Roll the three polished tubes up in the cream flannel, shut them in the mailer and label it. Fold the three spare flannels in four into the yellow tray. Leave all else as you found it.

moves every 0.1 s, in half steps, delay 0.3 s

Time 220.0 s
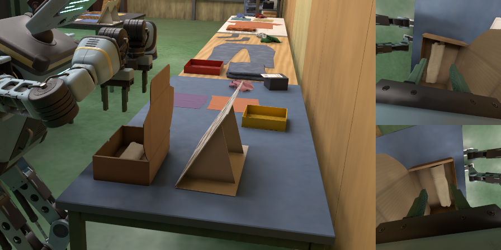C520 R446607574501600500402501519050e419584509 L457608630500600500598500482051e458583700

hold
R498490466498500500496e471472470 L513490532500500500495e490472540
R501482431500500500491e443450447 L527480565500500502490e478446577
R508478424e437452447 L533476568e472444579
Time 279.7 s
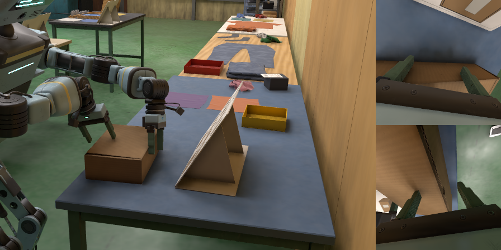C520 R430646605529591529405525518080e386595517 L478655601504596473480474405103e421600671

hold
hold
R500504500
R500508500
R500510500
R500510500
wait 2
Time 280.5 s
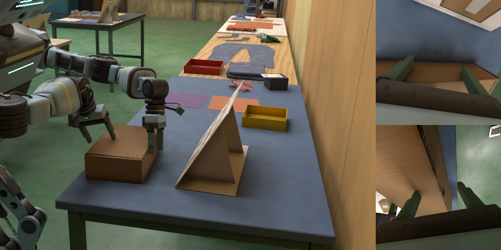C520 R430646605529591529405525518080e386596517 L478655601504596473480474405103e421600671

hold
R500478498e500480498 L507472503
R499454494500500500497 L511444504500500500496
R498444488500500500500 L509432507
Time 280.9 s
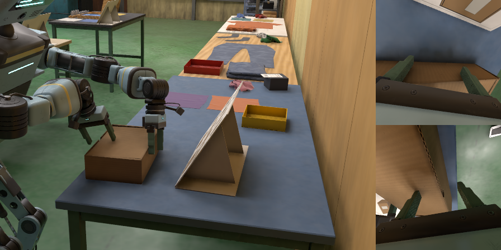C520 R430647605529591529405525518080e386596517 L478655601504596473480474405103e421600671

R495448483500500502496 L502442510500502502495
R496448474500500500500 L502444512
R494452466500500500497 L500448512500500500496
R493454459 L496450515
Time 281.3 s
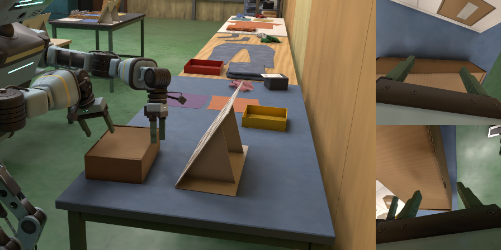C520 R429638603529591529405524518073e385591516 L479643603504596473480474406094e422595670

R493458457 L494456515
R495474472 L496474511
hold
hold
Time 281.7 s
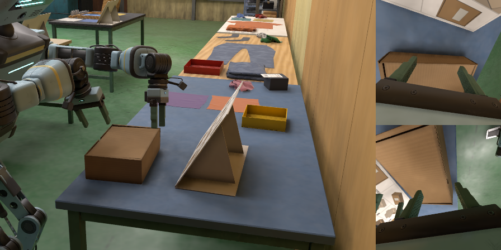C520 R428626594529591530405524518070e378585509 L479631606503596473480474406090e423588675

hold
L499498516495486497496
L497498533490472491491e514508587
L497498545488468492500
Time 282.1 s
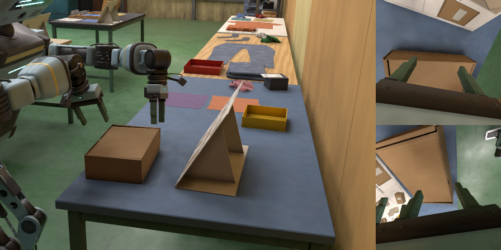C520 R428625593529591530405524518070e377585508 L479630607503596473480474406090e423588675

L497498543487468494496
L498498539487468492500
L496496539489468492496
L497496541488468492500
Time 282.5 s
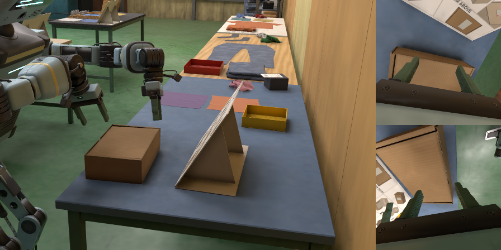C520 R427625593529591530405524518070e378585508 L478629615516593467500467406077e425590694

L499496543487468492495
L499496543487468494500
L497496541487468494496
L497496541488468492500
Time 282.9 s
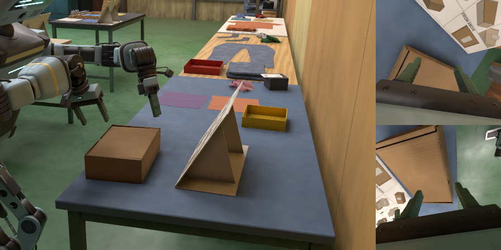C520 R427625593529591530405524518070e377585508 L478628624531588464520457412068e424593709

L499496543488468492496
L499496543488468492500e485502545
L499496543488468492495
L499496545488468492500
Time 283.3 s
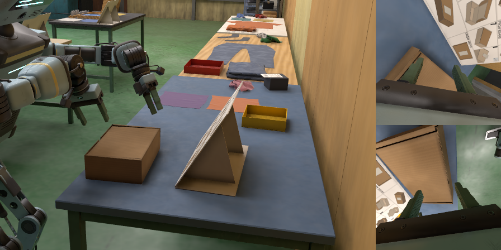C520 R427625593529591530405524518070e377585508 L477627633545582466537448423060e421595721

L497496545488468492496
L497496545488468492500
L497496545487468492496
L497496545487468492500
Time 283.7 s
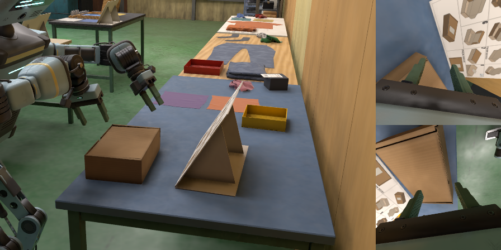C520 R427625593529591530405524518070e378585508 L476626643559576471550438440051e417596730

L497496545488468492495
L497498545489468494500
L497496545488468492496
L497496545488468492500
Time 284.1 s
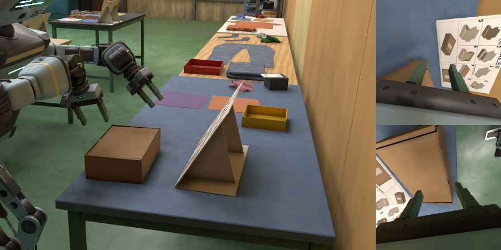C520 R427625593529591530405524518070e378585508 L476625653570569480558430460042e413599736

L498496547488468492496
L496496547488468492500e488500516
L496496547488468492496
L495496545488468492500
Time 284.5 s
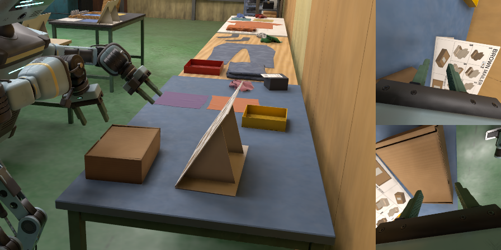C520 R427625593529591530405524518070e378585508 L475624663577563492561423481034e410601740

L495498543489470494500
L496498527493482495500
L499500508
hold
